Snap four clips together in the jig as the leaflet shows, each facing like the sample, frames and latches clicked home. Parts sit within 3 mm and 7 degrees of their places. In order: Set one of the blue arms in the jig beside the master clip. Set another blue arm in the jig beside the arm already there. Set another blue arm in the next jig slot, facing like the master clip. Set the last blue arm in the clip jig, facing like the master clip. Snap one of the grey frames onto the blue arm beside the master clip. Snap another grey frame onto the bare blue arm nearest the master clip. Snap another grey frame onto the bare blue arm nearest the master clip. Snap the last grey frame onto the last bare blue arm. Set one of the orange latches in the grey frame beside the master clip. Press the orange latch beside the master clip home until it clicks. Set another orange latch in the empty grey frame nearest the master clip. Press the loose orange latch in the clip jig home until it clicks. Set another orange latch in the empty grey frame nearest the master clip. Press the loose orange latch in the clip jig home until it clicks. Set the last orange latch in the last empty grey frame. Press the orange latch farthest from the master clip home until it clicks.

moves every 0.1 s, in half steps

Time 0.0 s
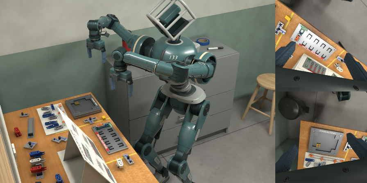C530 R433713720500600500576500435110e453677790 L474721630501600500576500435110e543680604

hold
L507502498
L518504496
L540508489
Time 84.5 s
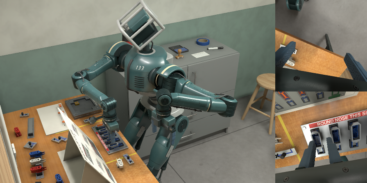C530 R458769595499600501457499590024e417714656 L523742560501600500562500421110e595707570

R450470551
R431478566
R419486578
R411494587
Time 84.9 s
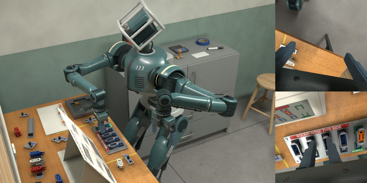C530 R442765611500600501457499590024e404711671 L523742560501600500562500421110e595707570

R409500591
R409502593500498500500
R406502595
R407500593
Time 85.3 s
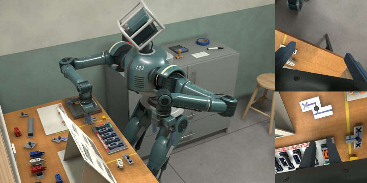C530 R422765631500600501457499590024e393711696 L523742560501600500562500421110e595707570

R407500591
R409500589
R407500591
R405502592
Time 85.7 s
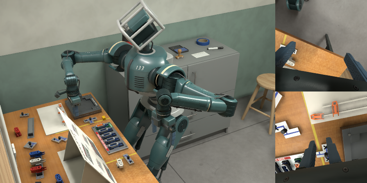C530 R403765651500600501457500590024e391710722 L523742560501600500562500421110e595707570

R405502592
R407504591
R411508587
R424516575
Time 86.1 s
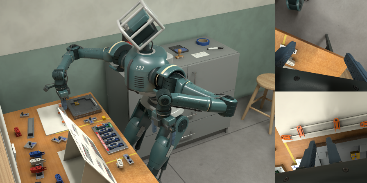C530 R384766671501600501457500590024e396710743 L523742560501600500562500421110e595707570

R440522559
R464524535
R483522516
R493514505e500498500
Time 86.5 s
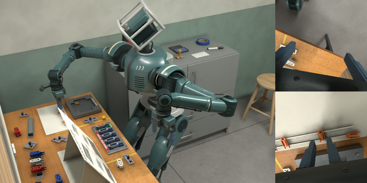C530 R377771678501600501456499590024e399710749 L523742560501600500562500421110e595707570

R498506502e500492502
hold
hold
hold
hold
